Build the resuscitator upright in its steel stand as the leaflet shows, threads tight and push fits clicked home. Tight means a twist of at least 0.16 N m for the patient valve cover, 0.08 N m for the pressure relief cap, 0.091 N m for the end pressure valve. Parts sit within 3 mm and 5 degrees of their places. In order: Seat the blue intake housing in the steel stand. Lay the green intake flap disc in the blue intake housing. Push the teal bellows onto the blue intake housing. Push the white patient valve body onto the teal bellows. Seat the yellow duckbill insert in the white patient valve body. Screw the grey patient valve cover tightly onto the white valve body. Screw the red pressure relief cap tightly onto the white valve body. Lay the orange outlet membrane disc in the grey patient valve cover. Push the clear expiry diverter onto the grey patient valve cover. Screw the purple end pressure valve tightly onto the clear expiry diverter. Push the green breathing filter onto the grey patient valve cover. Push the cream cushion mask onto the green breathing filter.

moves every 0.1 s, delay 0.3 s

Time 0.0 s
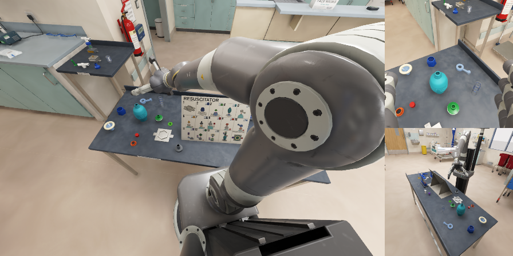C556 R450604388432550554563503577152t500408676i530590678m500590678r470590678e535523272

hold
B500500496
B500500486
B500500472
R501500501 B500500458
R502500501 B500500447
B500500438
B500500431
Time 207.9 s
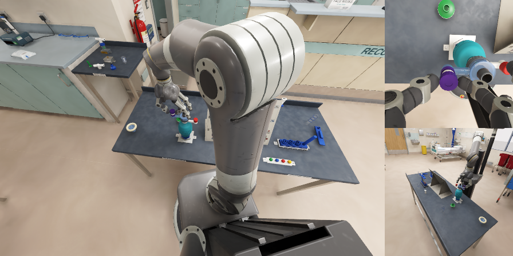C556 R477631367505600500600495498029t500472676i530594676m500524678r470596676e520526289

R501500500500450500500t500499500i500521487m500502500r500516490
R501500500500450500500i500515489m500501500r500514490
R500500500500451500500r500511491
R500500500500453500500i500506495r500508493
R501500500500454500500r500505496
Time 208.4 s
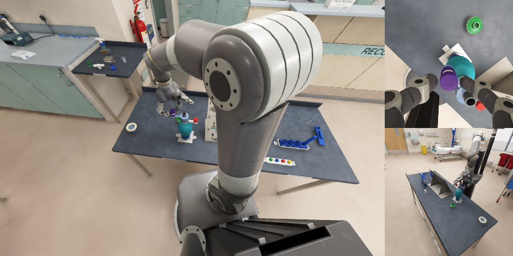C556 R477631367504600504561494579034t500470676i530618662m500528678r470616664e523525287

R501500500500454500500
R501500501500455500500
R500499501500456500500
R500499501500456500500
R500500501500456500500
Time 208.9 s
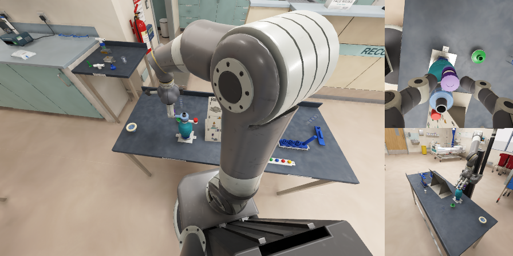C556 R477631367499600506477494597035t500470676i530624657m500528678r470625657e525524286

R500500501500456501500
R500500501500456501500
R501500501501456500500
R500500500501456500500
R499500500500456500500
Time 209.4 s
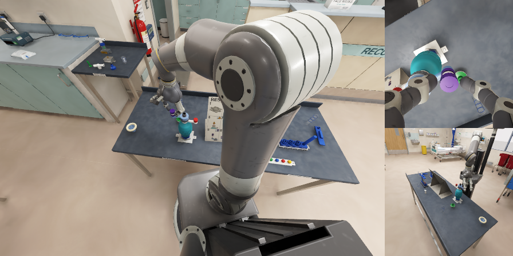C556 R477631368494600503412494547035t500470676i530624657m500528678r470625657e526524286

R499500500500456499500
R500500501500456499500
R499500500500455500500
R500500500500458500500t500505500m500495500
R500500500500464500500
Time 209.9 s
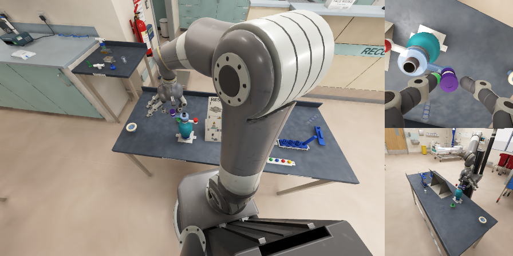C556 R477631368494600499407494464035t500470676i530624657m500528678r470625657e525525289

R500500500500475500500t500505500m500495500
R500500500500489500500t500501500m500499500
Rt500505499i500498502m500493498r500498502
Rt500510496i500494505m500484494r500493506
R500500500500508500500t500515494i500493506m500477491r500493506
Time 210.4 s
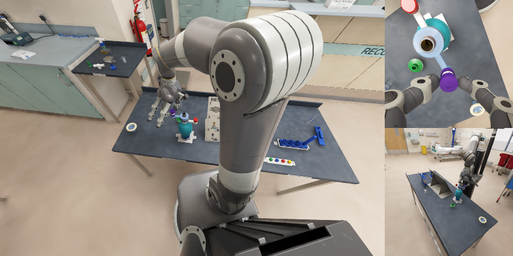C556 R477631368496600496440494420026t500474676i530624657m500523678r470625657e525525291

R500500500500520500500i500492506m500479492r500492506
R500499500500531500500t500515495i500492506m500479492r500492506
R501499500500540500500i500492506r500492506
R501500500500545500500i500492505r500492505
R501500500500545500500t500514495i500492505r500492505
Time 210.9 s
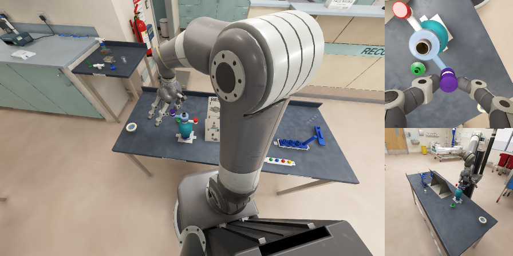C556 R476631368495600497421494439021t500476675i530615665m500521677r470615665e525525290

R501499500500545500500i500492505r500492505
R501499500500544500500i500492505r500492505
R500500499500544500500i500492504r500493504
R500500499500544500500
R500500499500544501500i500496502
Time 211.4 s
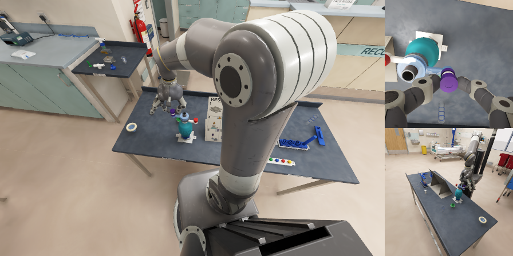C556 R477631368494600502402494520021t500476675i530603673m500521677r470603673e526525287

R501500499500544501500i500497501
R501499499499544500500
R500500499499544500500
R499500500500544500500
R500500500500545500500
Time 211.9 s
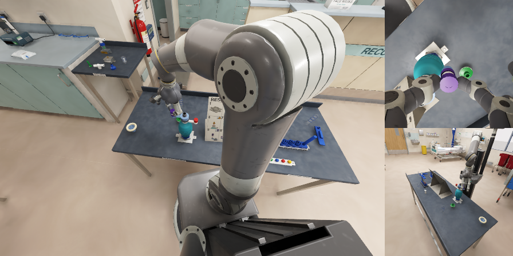C556 R477631368497600505451494587021t500476675i530595676m500521677r470599675e526524286

R500500499500546500500
R500500499500547500500
R500500499500548500500
R499500500499548500500
R499500500499549500500e491502503
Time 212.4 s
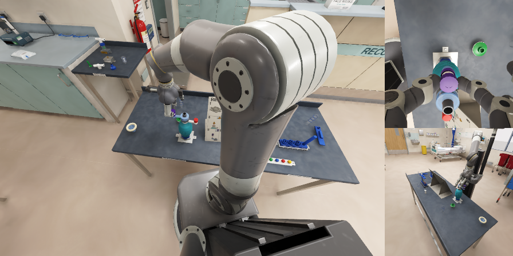C556 R477631367502600506535494593021t500476675i530595676m500521677r470599675e525525286

R499500500500550500500
R499500499500550500500
R500500500500548500500
R500500501500541500500
R499500500500532500500
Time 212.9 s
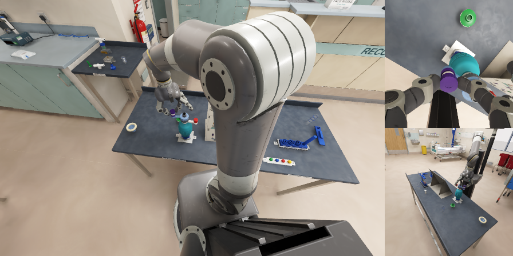C556 R477632367505600501596495526021t500476675i530595676m500521677r470599675e521525288

R500500500500519500500
R500500500
hold
hold
hold
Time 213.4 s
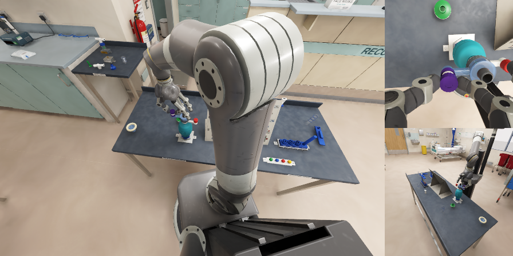C556 R477632367505600498597494478022t500476675i530595676m500521677r470599675e520526289

R500500500500504500500
R500500500500508500500
R500500500500509500500
R500500500500508500500
R500500500500505500500
Rt500511497m500483494r500499500
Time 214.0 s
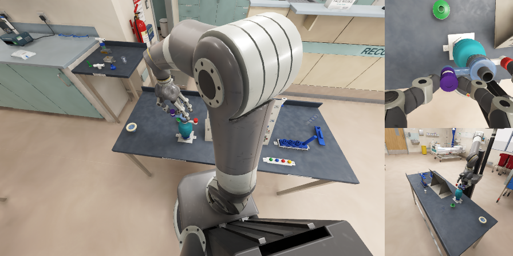C556 R477632367505600498596494472021t500476675i530595676m500521677r470599675e519526289

Rt500504499m500494498
Rt500499500m500501500r500501500
Rt500498500m500502500r500501500
Rt500497500m500503500
Rt500496500m500504500
Rt500493500i500514493m500506500r500512492
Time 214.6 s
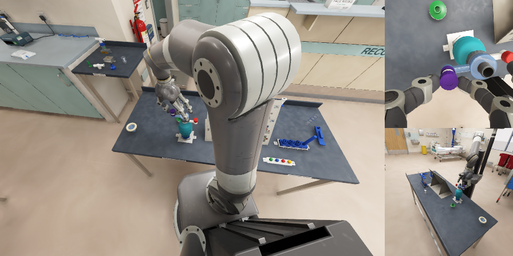C556 R476632367505600498594494466025t500475676i530595676m500523678r470599675e519526290

Rt500495500i500517491m500505500r500519488
Ri500517490r500519487
Ri500516489m500502500r500514490
Ri500513490
Ri500509493
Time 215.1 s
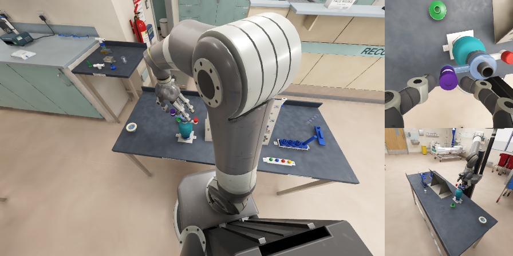C556 R477632367505600498594494466037t500468676i530611668m500529678r470617664e519526290

Rr500505496
Ri500502498r500505496
hold
R500498500
R501490500
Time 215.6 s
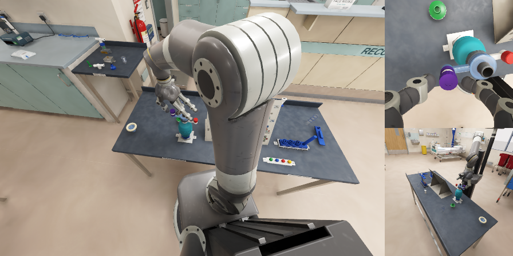C556 R476632367505600498594494466039t500468676i530624658m500530678r470623658e519526290

R500482501t500499500m500501500r500502498
R495479511
R490482524500499500500
R490495538501491500500
R492510545503481500500r500503497
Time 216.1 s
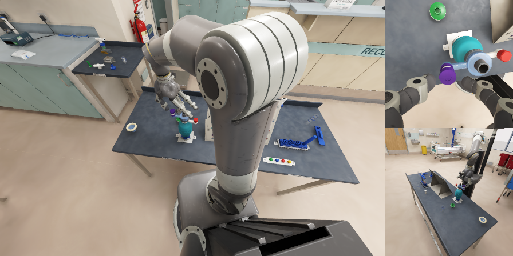C556 R476625369505600498594495466040t500468676i530624657m500530678r470623659e519526290

R497524545505473499500
R502534542506468500500
R506541535506466501500
R510545529507464502500
R512548521507465503500
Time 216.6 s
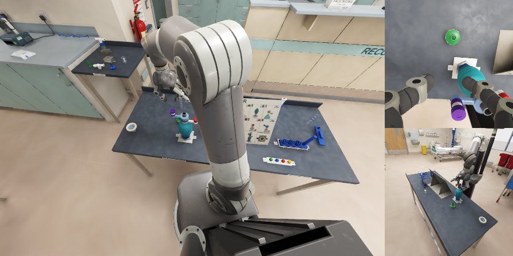C556 R473632392505600505600494504040t500467676i530624657m500531678r470623659e510532304

R513551513506468503500
R513550504505474503500
R512546496504480502500
R509534492503489502500
R506523491
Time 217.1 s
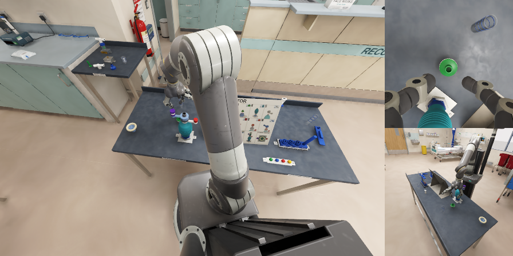C556 R478659402495599515580495560040t500467676i530624657m500531678r470622659e512537314

R503512494
R502504497
R501500499500500500500
R500500500
R500502500
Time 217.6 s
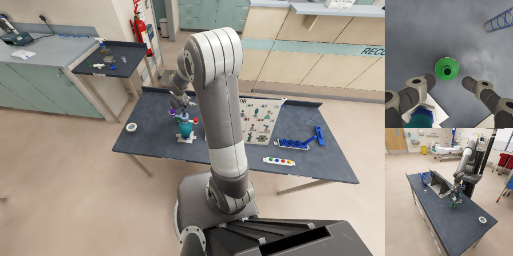C556 R481670399492598517574495567040t500467676i530624657m500531678r470622659e514538317

R500508501
R500515501
R499523502500501499500
R499527502t500504500m500496500r500502498
R499523502t500512500m500489500
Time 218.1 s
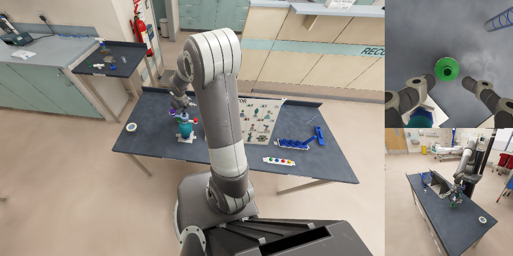C556 R481673399492598517574495567040t500467676i530624657m500531678r470622659e513539319

R500516501m500489500
R500508500t500508500
Rt500509497i500498502m500487495r500502498
Rt500520492i500493506m500469486r500499501
Rt500531484i500493506m500455473r500496504
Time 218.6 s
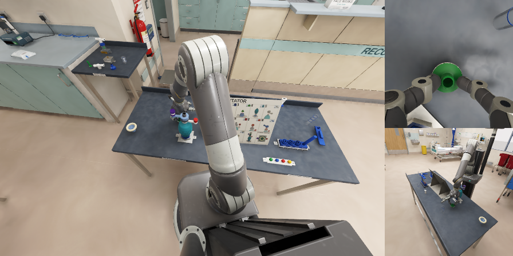C556 R481684400493598516574494567020t500477676i530624657m500521678r470621660e510544325

Rt500533482i500492506m500453470r500493506
Rt500529485i500492506m500459476r500491507
R500498500t500524489i500492506m500466482r500492506
R500490500t500518493i500492505m500473488r500492505
R500480502t500514495i500492505m500478491r500494504
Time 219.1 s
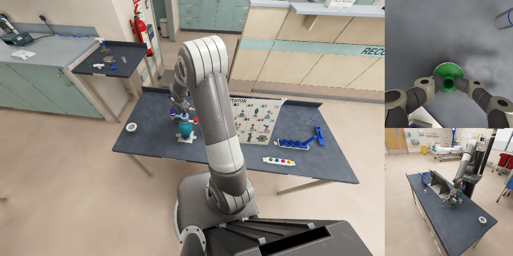C556 R481684400493598517574494567014t500480674i530615665m500517676r470614666e510544325

R498468505500502500500i500492505
R496459507500505500500t500515494i500492505r500496502
R495452506500511500500t500519492i500493504m500472487r500499500
R496448502499517500500t500522490i500496502m500468484r500499500
R496447496498522500500t500526488m500463480r500497501
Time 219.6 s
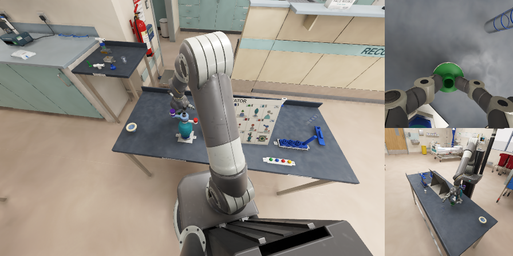C556 R480670402493598517577494564015t500479675i530603673m500518677r470605672e511539319

R498447492499525500500t500529486i500499500m500459476r500495502
R500448487499527500500t500532484i500498500m500455472r500495503
R501450483498529500500t500533483i500498501m500453470r500495502
R502452479498530500500i500497501
R504454475498530500500
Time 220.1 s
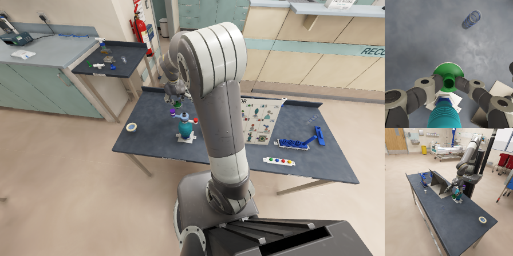C556 R479642399500599517596496527014t500480675i530597675m500518677r470600674e512532304

R506457470499530501500r500498501
R508461466499529501500
R511468460498526500500
R513477457498524500500
R514493457499519500500
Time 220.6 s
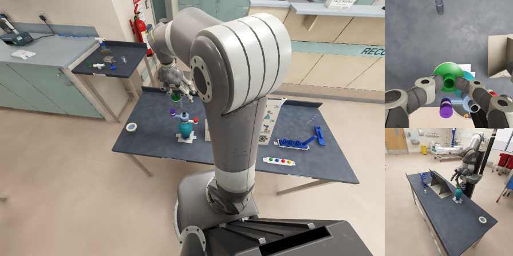C556 R482617384506599514596498471014t500480675i530594676m500518677r470595676e521526289

R514508460499514500500
R511516471499508500500
R507516483
R503510493
R501503498499500499500t500528486i500498501m500458476r500498501
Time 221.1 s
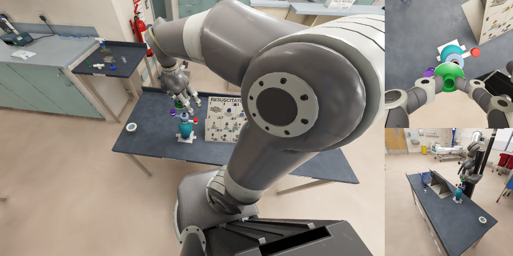C556 R489614363508599510582499442014t500480675i530594676m500518677r470594677e535523275

Rt500523489i500494503m500465482r500494502
Rt500518492i500492503m500472487r500494502
R500501501t500514495i500497501m500477491r500497501
R502503504499500500500i500502499r500502499
R505505508498500501500
